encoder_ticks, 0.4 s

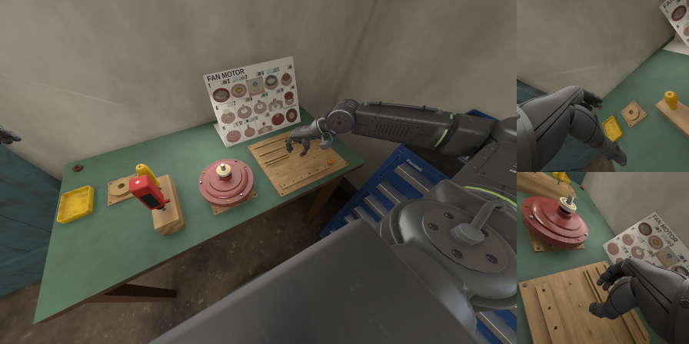R joints 84 91 -97 119 85 -41 -2, 437 -350 121, 0 0 -100, 87 49 0, 30, tips 12 18 105, 20 60 105, 5 60 105, -8 34 55, -18 33 50. L joints 147 61 -129 114 90 -67 50, 502 269 348, 0 0 -100, -100 0 0, 81, tips 13 10 103, 18 -89 104, 3 -90 105, -11 -90 102, -24 -88 86. Torso joints 715. Base. Camera 118 -34 569, 53 -27 -80, -46 -89 0
2998,3083,947,3398,3013,1576,2028,30,12,18,105,20,60,105,5,60,105,-8,34,55,-18,33,50,3719,2741,583,3343,3077,1287,2612,81,13,10,103,18,-89,104,3,-90,105,-11,-90,102,-24,-88,86,715,0,0,2048

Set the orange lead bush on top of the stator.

2965,3147,926,3210,3317,1581,1578,30,13,18,105,20,60,105,5,60,105,-8,34,56,-18,33,49,3718,2740,583,3342,3077,1287,2612,81,13,10,103,18,-89,104,3,-90,105,-11,-90,102,-24,-88,86,715,0,0,2048
